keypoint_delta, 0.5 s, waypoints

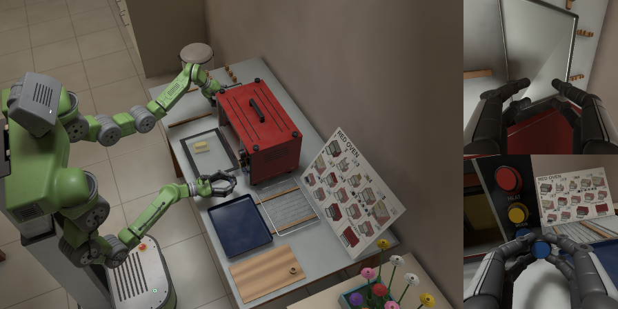R -62 1353 976, 95 12 29, 28 12 -95, 12, tips 19 -14 145, 18 14 145, -18 13 145, -18 -13 146. L -101 1356 1473, 49 85 19, 79 -53 32, 34, tips 18 25 147, 18 -25 146, -18 -24 146, -18 24 147. Base. Camera 1442, -3 77 64, 100 5 0

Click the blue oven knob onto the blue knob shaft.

R507527529496474509493467533t499512494i501480490m501483493r501519491 L500500500497502499504498502t500500500i500500500m500500500r500500500 B500500500
